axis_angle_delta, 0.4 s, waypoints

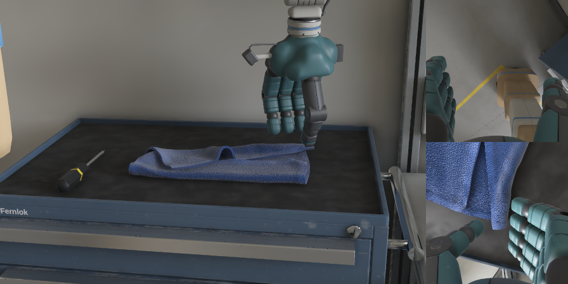R 242 -802 60, 5 -3 -100, 93 -36 5, 45, tips 0 -37 180, 43 34 184, 14 34 184, -14 34 184, -43 34 184. L 652 242 98, 0 0 -100, 0 -100 0, 156, tips 0 97 180, 43 -93 183, 14 -93 183, -14 -93 183, -43 -93 183. Camera -586 -41 407, 79 -53 -32, -56 -82 -3

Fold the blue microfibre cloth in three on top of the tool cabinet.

right position: 0.3 -0.2 -2.2; rotation: 0.23 -0.45 0.86 0.6; gripper: 4.5; thumb: 0.0 0.0 0.0; index: 0.0 0.0 0.0; middle: 0.0 0.0 0.0; ring: 0.0 0.0 0.0; little: 0.0 0.0 0.0
left position: 0.0 0.0 0.0; rotation: -0.71 -0.68 0.16 0.1
